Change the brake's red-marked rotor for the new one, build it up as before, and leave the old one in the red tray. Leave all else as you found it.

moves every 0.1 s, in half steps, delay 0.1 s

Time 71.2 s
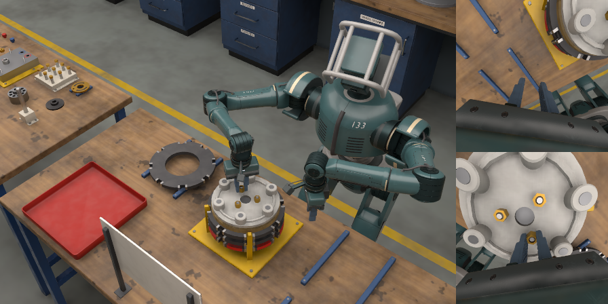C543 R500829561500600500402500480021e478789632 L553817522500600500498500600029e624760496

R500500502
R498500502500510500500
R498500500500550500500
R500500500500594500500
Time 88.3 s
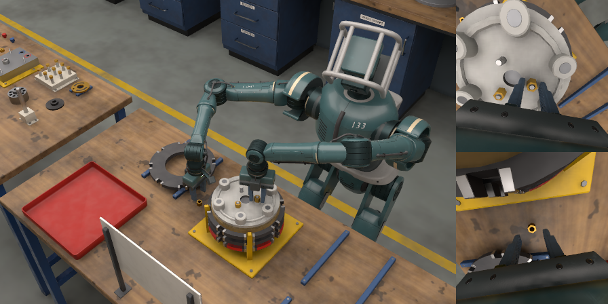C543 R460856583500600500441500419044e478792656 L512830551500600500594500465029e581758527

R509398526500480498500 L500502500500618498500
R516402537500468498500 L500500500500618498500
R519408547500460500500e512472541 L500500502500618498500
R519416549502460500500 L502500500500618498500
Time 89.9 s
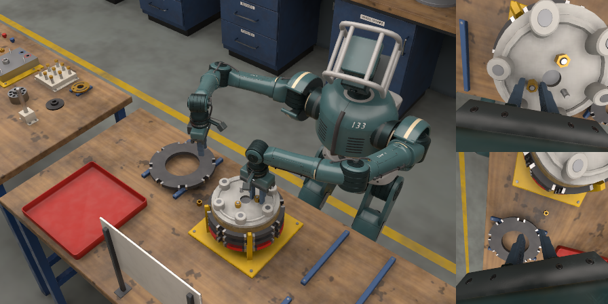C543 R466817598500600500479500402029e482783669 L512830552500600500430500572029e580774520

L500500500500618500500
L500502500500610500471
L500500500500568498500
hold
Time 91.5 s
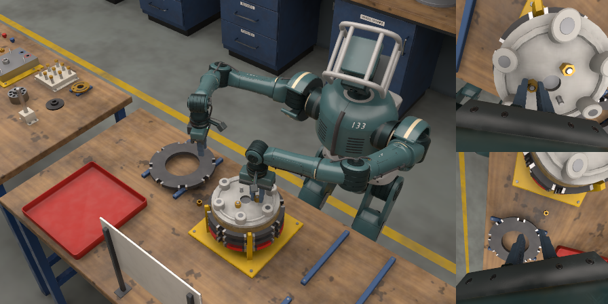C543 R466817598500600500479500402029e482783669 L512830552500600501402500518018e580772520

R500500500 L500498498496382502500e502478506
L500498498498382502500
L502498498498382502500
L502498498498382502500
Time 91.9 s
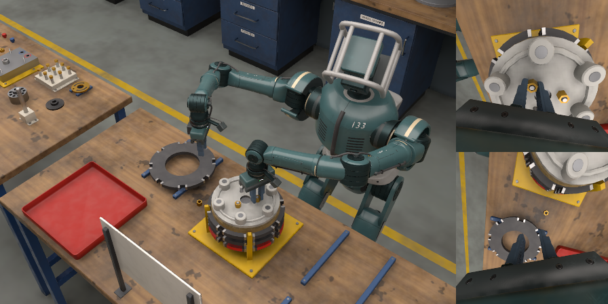C543 R466817598500600500479500402029e482783669 L512830552500600501424501434018e581768521

L502498498498382502500
L502498498498382502500e501474512
L502498498498380502500
L502496498498382502500
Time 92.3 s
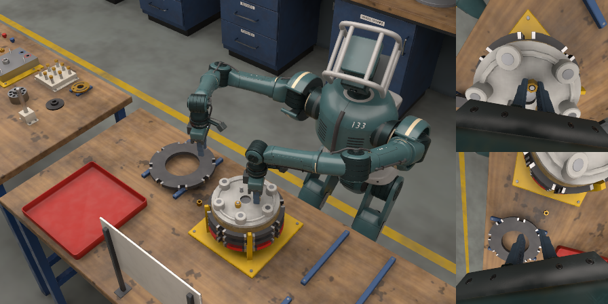C543 R466817598500600500479500402029e482783669 L512830552500600501504501400018e581764523

L502496498498382502500
L500496500498382502500
L500496500498382502500
L500496500498382502500
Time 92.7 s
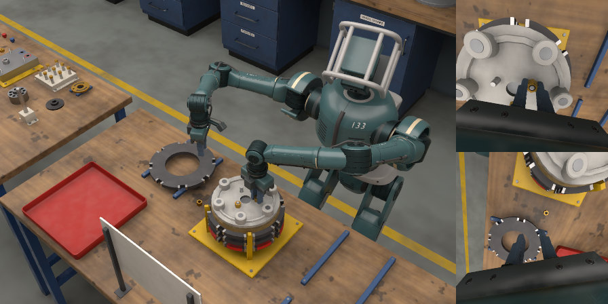C543 R466817598500600500479500402029e482783669 L512830552500600501581500441018e581760525

L500496500498382502500e501470522
L500496500498382502500
L500494500498390502511
L500494500498432502500
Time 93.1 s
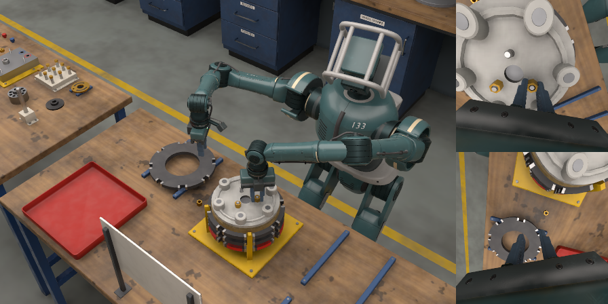C543 R466817598500600500479500402029e482783669 L512830552500600501599500515018e581756529

L500498500498476500500
hold
L500502498500508500500
L500500500500550500500
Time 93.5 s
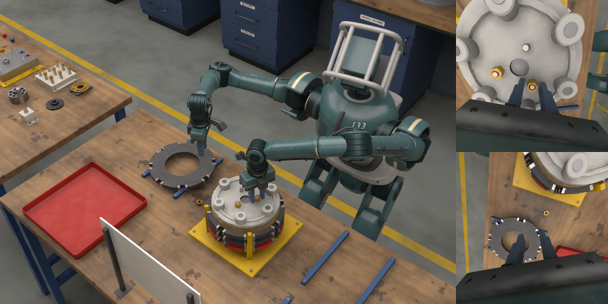C543 R466817598500600500479500402029e482783669 L512830552500600500589500545029e581754531

L500500500500596498500
L500502500500614498500
L500502500500616498500
L502500500500618498500
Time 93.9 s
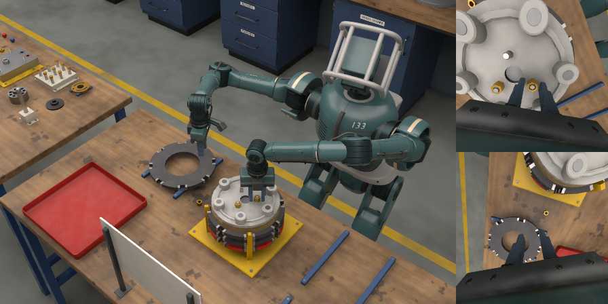C543 R466817598500600500479500402029e482783669 L512830551500600500597500476029e581759526

L500500500500618498500
L500502500500618498500
L500502500500618498500
L500500500500618500500
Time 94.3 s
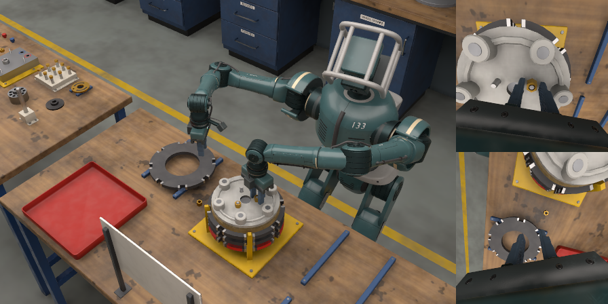C543 R466817598500600500479500402029e482783669 L512830551500600500552500414029e581763524

L500500500500618500500e500512492
L502500500500618498500
L500500502500618498500
L500502500500618498500
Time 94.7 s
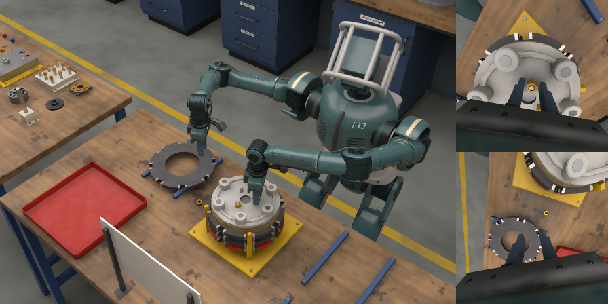C543 R466817598500600500479500402029e482783669 L512830551500600500455500411029e581767522

L500502500500618498500
L500500500502618498500
L500500500500618498500
L500500500500618498500
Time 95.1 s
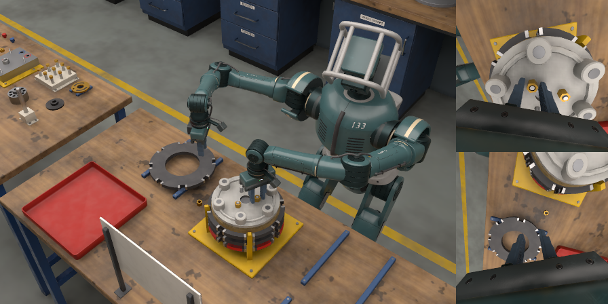C543 R466817598500600500479500402029e482783669 L512830552500600500405500468029e581770520

L500500502500618498500
L500500500500618498500
L500500500500618498500
L500500500500618498500
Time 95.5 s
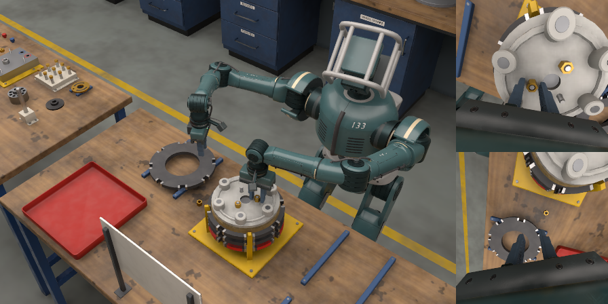C543 R466817598500600500479500402029e482783669 L512830552500600500423500563029e580774519

L500500500502618498500e500506498
L500502500502618498500
L500502500500610498471
L500500500500568498500
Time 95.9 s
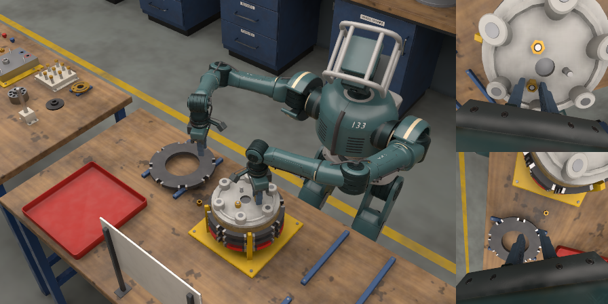C543 R466817598500600500479500402029e482783669 L512830551500600500500500600029e580776519

L500498500500524500500
hold
hold
hold
L500500500498450502500
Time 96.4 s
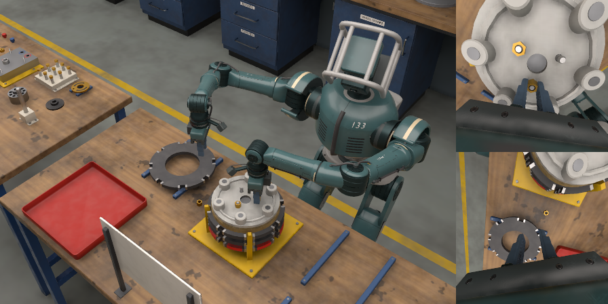C543 R466817598500600500479500402029e482783669 L512830551500600500520500598018e580776519

L500500500498400502500
L500500500498384502500
L500500500498382502500
L500498500498382502500e502480504
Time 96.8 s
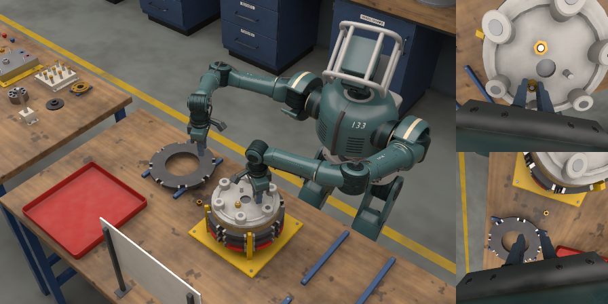C543 R466817598500600500479500402029e482783669 L512830552501600501452500588018e580775519

L500498500498382502500
L500498500496382502500
L500498500498382502500
L500498498498382502500
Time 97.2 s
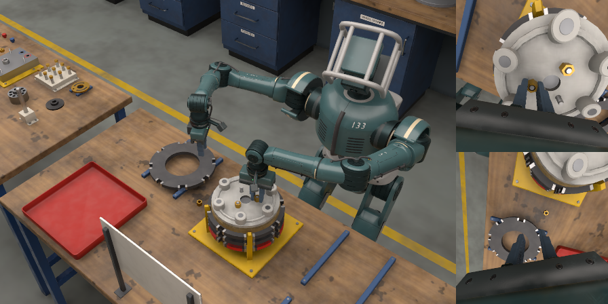C543 R466817598500600500479500402029e482783669 L512830552500600501402500518018e581772520

L500498498498382500500
L500498498498382502500
L500498498498382502500e502480506
L500498498498382502500
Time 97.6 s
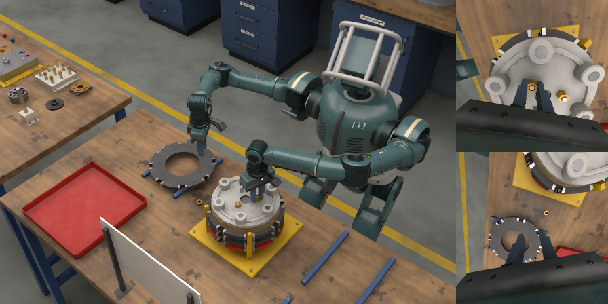C543 R466817598500600500479500402029e482783669 L512830552500600501424501435018e581769521

L500498498498380502500
L500498498498380502500
L500498498498382502500e503472512
L500496498498382502500
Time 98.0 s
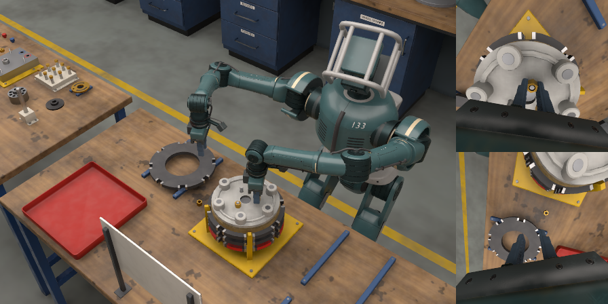C543 R466817598500600500479500402029e482783669 L512830552501600501505501400018e581764523

L500496498496382502500
L500496498496382502500
L500496498498382502500
L500496498498382502500
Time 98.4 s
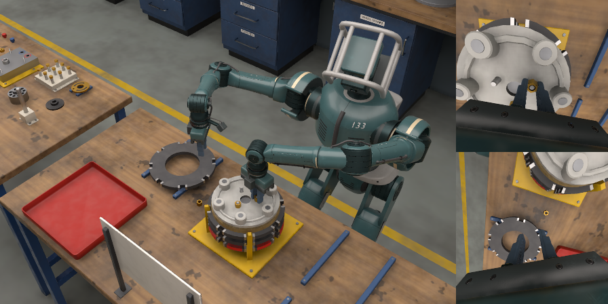C543 R466817598500600500479500402029e482783669 L512830552500600501581500441018e581760525

L500496498498382502500
L500496498498382502500
L500494498498390502511
L500494498498432502500
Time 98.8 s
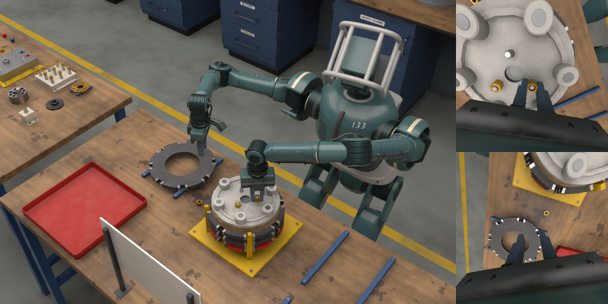C543 R466817598500600500479500402029e482783669 L512830552500600501597499525018e581756529

L500494498498476500500
L500502502
L498502502500508500500
L500502502500550500500
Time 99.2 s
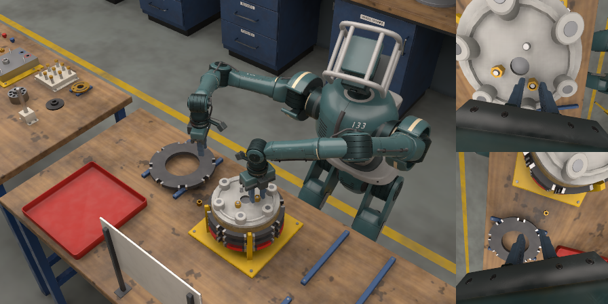C543 R466817598500600500479500402029e482783669 L512829551500600500590500544029e581755529

L502502500500596500500
L500502500500614498500
L500500500500616498500
L500500500500618498500e499518488
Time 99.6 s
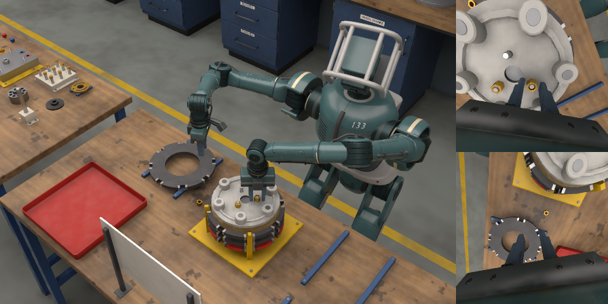C543 R466817598500600500479500402029e482783669 L512829552500600500597500476029e581759526

L500500500500618498500
L500500500500618498500
L500502500500618500500
L502502500500618500500
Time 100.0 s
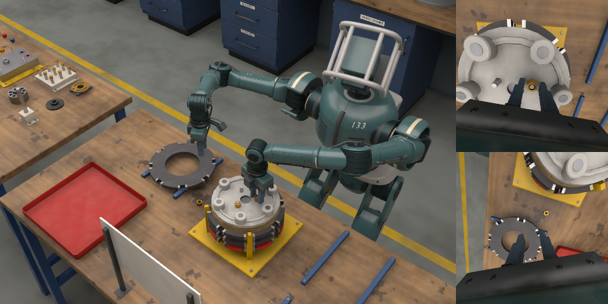C543 R466817598500600500479500402029e482783669 L512829551500600500542500409029e581764523

L500500500500618498500
L500500500500618498500
L500500502500618498500
L500502500500618498500
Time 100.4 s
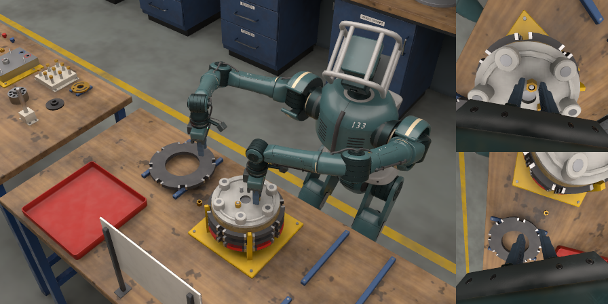C543 R466817598500600500479500402029e482783669 L512829551500600500455500411029e581768521

L500500500500618498500
L500500500500618498500e502508496
L500500500502618498500
L500502500502618498500
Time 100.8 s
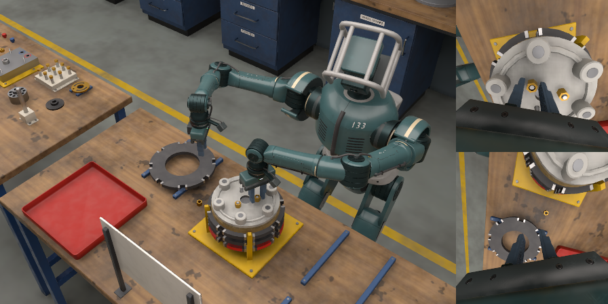C543 R466817598500600500479500402029e482783669 L512829551500600500405500468029e581770521

L500502500500618498500
L500500500500618498500
L500500502500618498500
L500500500500618498500
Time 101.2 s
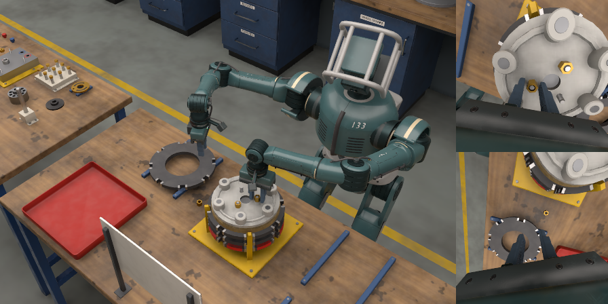C543 R466817598500600500479500402029e482783669 L512829551500600500423500563029e580774520

L500500500500618498500
L500500500500618498500
L502500500502610498471
L500500500502568500500
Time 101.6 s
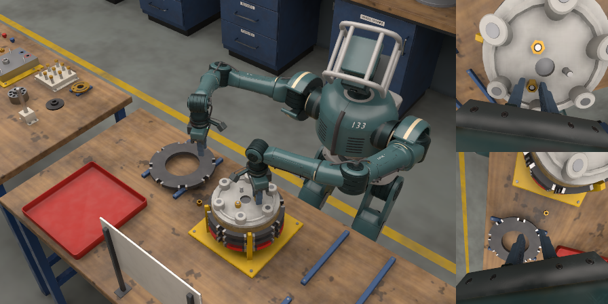C543 R466817598500600500479500402029e482783669 L512829552500600500500500600029e580776519

L500500500500524500500
hold
hold
hold
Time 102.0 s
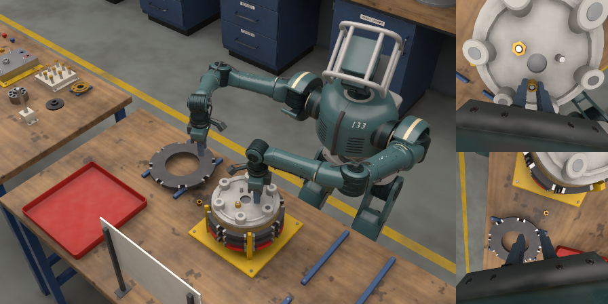C543 R466817598500600500479500402029e482783669 L512829551500600500521500598018e580777519

L500500500500450500500
L500500500498400502500
L500500500498382502500e500482504
L500500500498382502500
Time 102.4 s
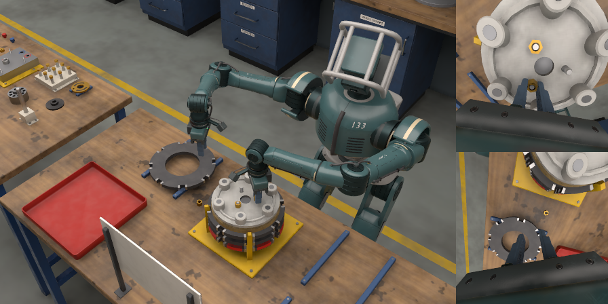C543 R466817598500600500479500402029e482783669 L512829552500600500462500593018e580775519

L500500500498382502500
L500500500498382502500
L500500498498382502500
L500500498498382502500
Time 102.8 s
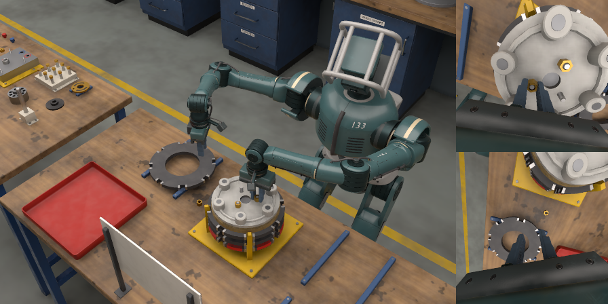C543 R466817598500600500479500402029e482783669 L512829552500600501404500529018e580773520

L500498498498382502500
L500498498498382502500e502478506
L500498498498382502500
L502498498498382502500
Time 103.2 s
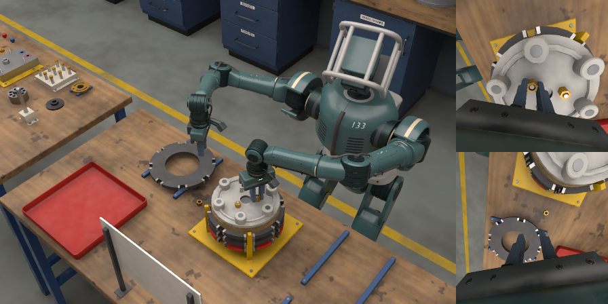C543 R466817598500600500479500402029e482783669 L512829552500600501418501443018e581769521

L502498498498382502500
L502498498498382502500
L502498498498382502500
L502498498498382500500
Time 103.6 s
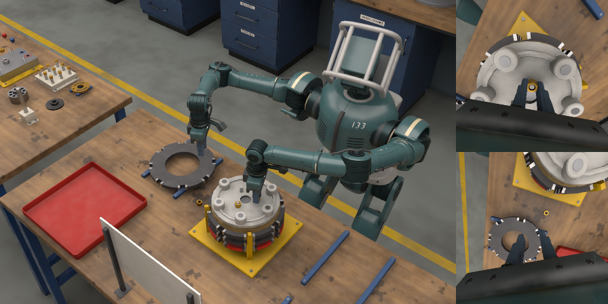C543 R466817598500600500479500402029e482783669 L512829552500600501493501400018e581766522

L502498498498382500500e501472514
L502498498498382502500
L502496500498382502500
L500496500498382500500
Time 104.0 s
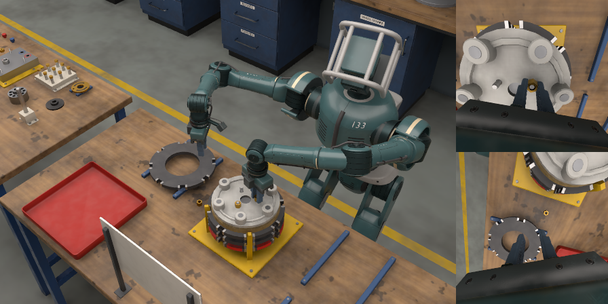C543 R466817598500600500479500402029e482783669 L512829552500600501574501432018e581761524

L500496500498382500500
L500496500498382502500
L500496500498382502500
L500496500498390502511
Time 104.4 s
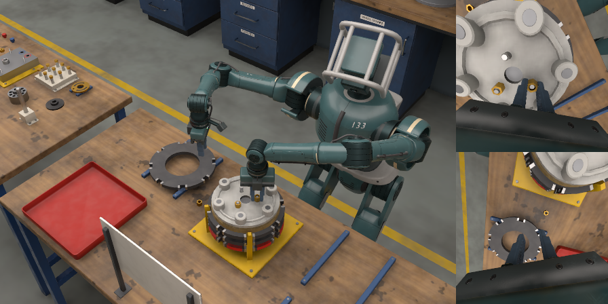C543 R466817598500600500479500402029e482783669 L512829552500600501599500515018e581757528

L500496500498432502500
L500498500498476500500
hold
L500500498500508500500
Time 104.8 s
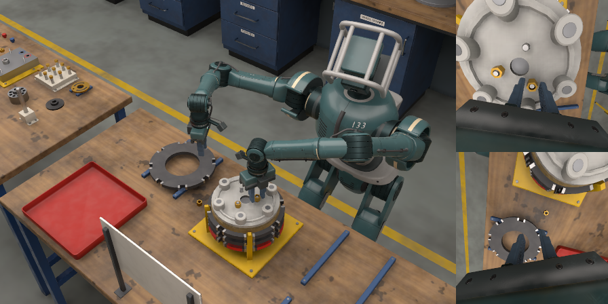C543 R466817598500600500479500402029e482783669 L512829552500600500589500545029e581755529

L500500500500550500500
L500502500500592498500
L500502500500610498500
L500500500500614498500
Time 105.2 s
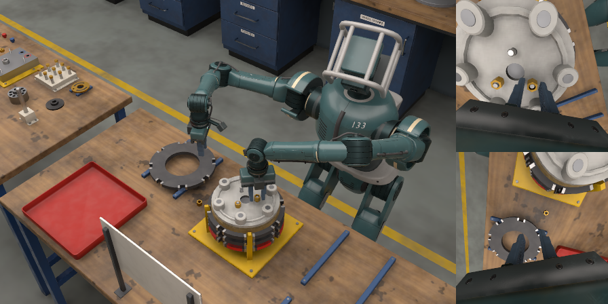C543 R466817598500600500479500402029e482783669 L512829552500600500599500489029e581758526

L502500500500614498500
L500502500500614498500
L500502500500614498500e500514492
L500500500500614498500
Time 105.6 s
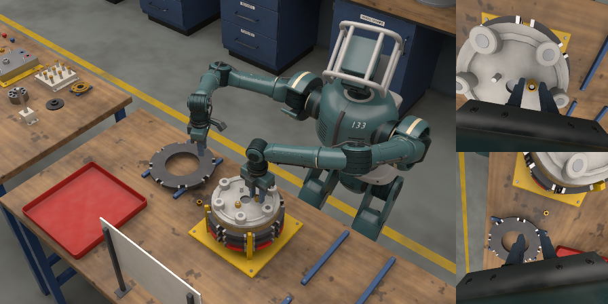C543 R466817598500600500479500402029e482782669 L512829551500600500556500417029e581762524

L500500500500612498500
L500500500500612500500
L500500500502614500500
L500500500500614498500
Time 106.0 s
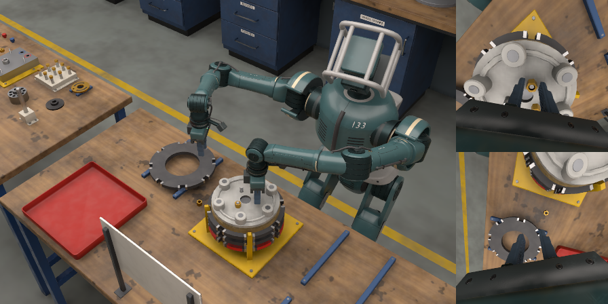C543 R466817598500600500479500402029e482782669 L512829551500600500473500404029e581766522

L500502500500614498500
L500502502500614498500
L500500500500614498500
L500500500500614498500
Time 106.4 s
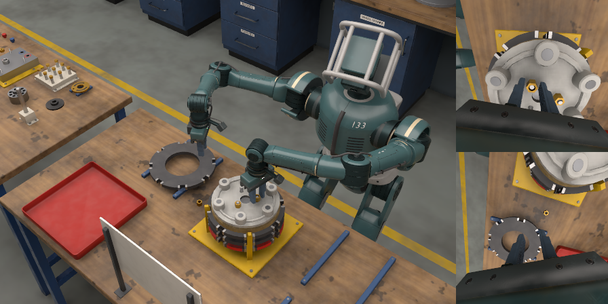C543 R466817598500600500479500402029e482782669 L512829552500600500409500458029e580770521

L500500500500614498500
L500500500500614498500
L500500500502614498500
L502502500502606498471
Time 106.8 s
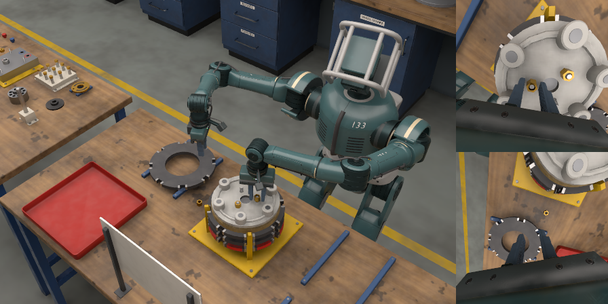C543 R466817598500600500479500402029e482782669 L512829551500600500409500542029e580773520

L500500500500566500500
L500500500500524500500
hold
L500500500500492500500
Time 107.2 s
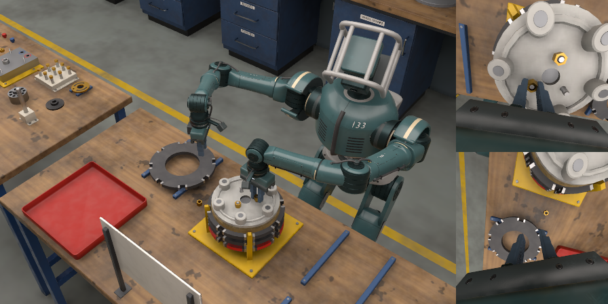C543 R466817598500600500479500402029e482782669 L512829551500600500426500567018e580774519

L500500500500452500500e500488504
L500500500500410500500
L500500500500392500500
L500500500498390502500
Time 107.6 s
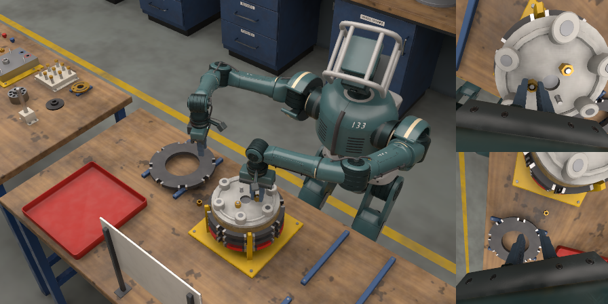C543 R466817598500600500479500402029e482783669 L512829552500600500401500517018e580772520

L500500500498390502500
L500498500500390502500
L500498500500388502500
L500498500498390502500e502482506
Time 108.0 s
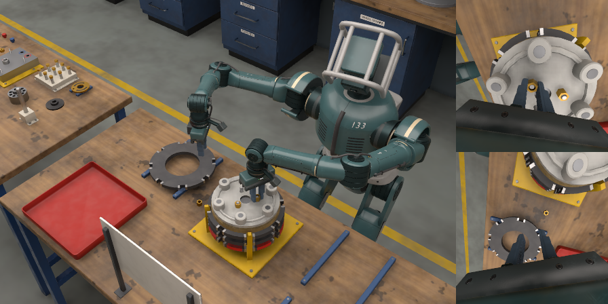C543 R466817598500600500479500402029e482783669 L512829552501600500415501447018e580770521

L500498500498390502500
L500498500498390502500
L500498498498388504500
L500498498498388504500e504474508
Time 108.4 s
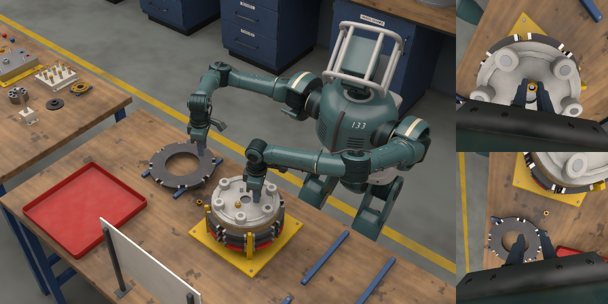C543 R466817598500600500479500402029e482783669 L512829552501600501494501400018e581766522

L500498498498390502500
L500498498498390502500
L500498498498390502500
L500498498498388502500
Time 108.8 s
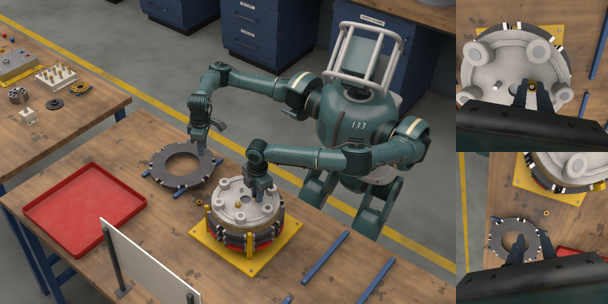C543 R466817598500600500479500402029e482783669 L512829552500600501570500429018e581762524

L500496498498388502500
L500496498498390502500
L500496498498390502500
L500496498498388502500e501468524
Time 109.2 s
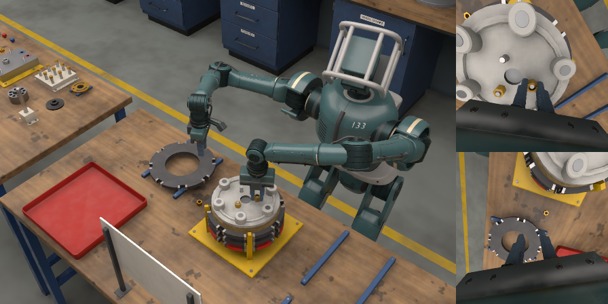C543 R466817598500600500479500402029e482783669 L512829552500600501600500505018e581758527

L500496498498388502500
L500494498498398502500
L500492500498436500500
L500490500
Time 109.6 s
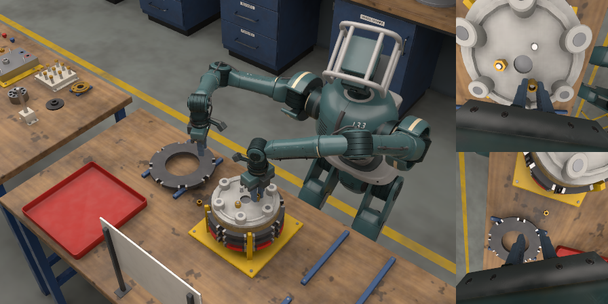C543 R466817598500600500479500402029e482783669 L512828552500600500575500566018e582753531

L500492500
hold
hold
hold
R509500481 L500478500
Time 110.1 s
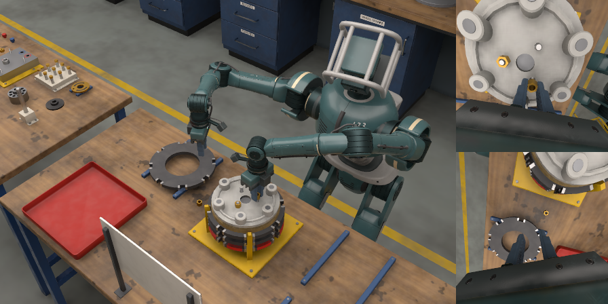C543 R466817598500600500479500402029e482783669 L512827552500600500573500569018e582752532

R522502461 L502460496
R535502438 L513460479
R544502424 L528472460
R547502415e488482429 L543484438502502500500
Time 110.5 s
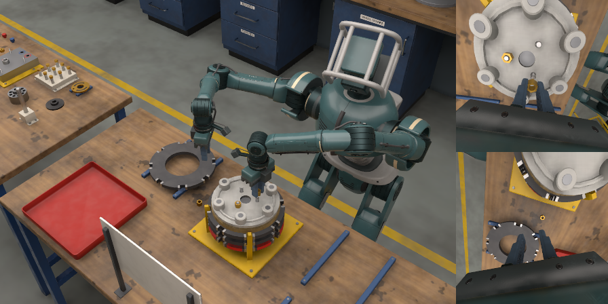C543 R471817588500600500479500402029e479781658 L514820549500600499573500569018e586748529

R547502413 L554496421
R547502411 L559500415
R549504413 L559498415500502498500
R549504415 L557498415
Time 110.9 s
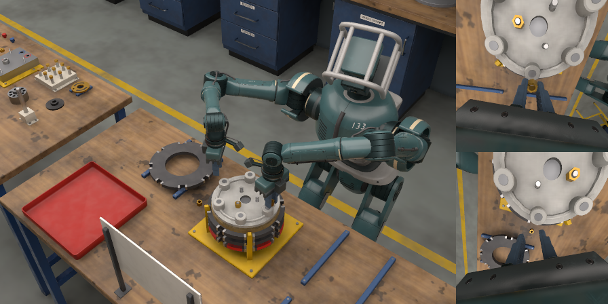C543 R482818569500600501479500402029e478778640 L526818531500600500574500568018e600746517

R547502415 L556500417500502500500
R546504417 L546500433500502500500
R542508426 L534500454
R529528444 L515500477498502498500
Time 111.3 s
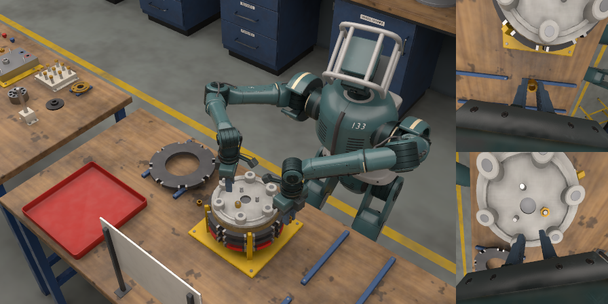C543 R493819551500600501479500402029e481777622 L537818515500600501575500567018e611747509

R518548465 L504500494
R509552485
R502544498
R500524500
